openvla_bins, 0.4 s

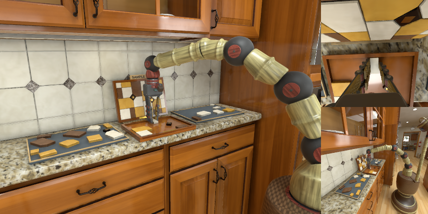R -38 56 1111, 0 97 23, 85 -12 50, 26. Base. Camera 351, -2 -97 -23

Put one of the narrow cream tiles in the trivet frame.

128 128 128 128 128 128 79 128 128 128
